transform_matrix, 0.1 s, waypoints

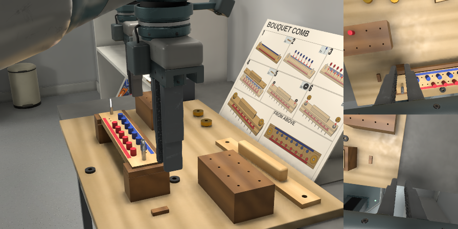R 453 -430 184, 0 0 -100, -2 -100 0, 18. L 543 30 138, -1 -1 -100, -2 -100 1, 18. Camera 273 -921 441, 33 88 -35, 93 -37 -3
right matrix: 1.000 -0.016 0.000 0.453 -0.016 -1.000 0.001 -0.430 0.000 -0.001 -1.000 0.184; gripper: 0.018
left matrix: 1.000 -0.019 -0.006 0.543 -0.019 -1.000 -0.007 0.030 -0.006 0.007 -1.000 0.138; gripper: 0.018

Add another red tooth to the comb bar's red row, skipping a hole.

right matrix: 1.000 -0.019 -0.005 0.453 -0.019 -1.000 -0.001 -0.431 -0.005 0.001 -1.000 0.184
left matrix: 1.000 -0.017 0.002 0.614 -0.017 -1.000 -0.004 0.108 0.002 0.004 -1.000 0.126
